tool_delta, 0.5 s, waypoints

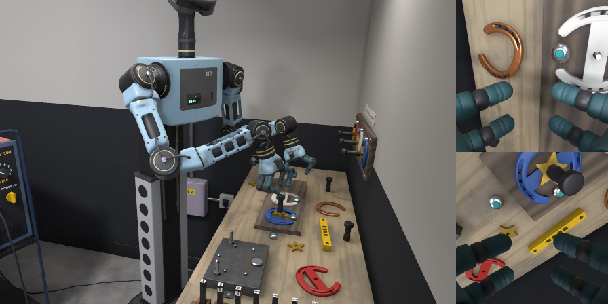R 185 458 1007, 37 93 -4, 72 -26 65, 35, tips 19 -25 109, 19 26 110, -19 26 110, -19 -25 110. L 313 498 1249, 34 92 -21, -89 39 24, 32, tips 19 24 109, 19 -24 109, -19 -25 109, -19 24 109. Base. Camera 609, 1 30 95, 100 -3 0

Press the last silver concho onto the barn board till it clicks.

R494428579515504564497t500502499i500498499m500498499r500501499 L500500500t500500500i500500500m500500500r500500500 B500500500
